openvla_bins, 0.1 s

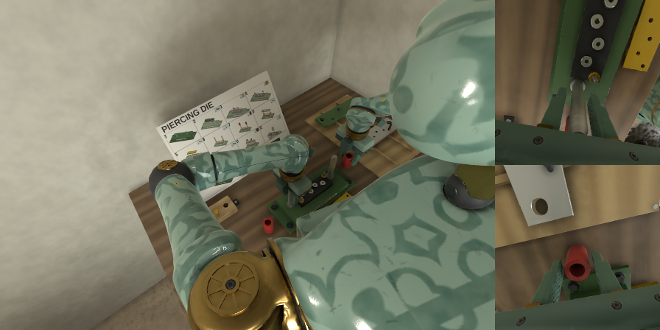R 353 -26 910, 11 60 79, 57 61 -55, 42. L 134 94 798, 12 60 79, 56 61 -55, 32. Base. Camera 779, -12 -60 -79

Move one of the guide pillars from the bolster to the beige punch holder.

128 127 127 128 128 128 97 128 129 130 128 128 128 73 128 128 128
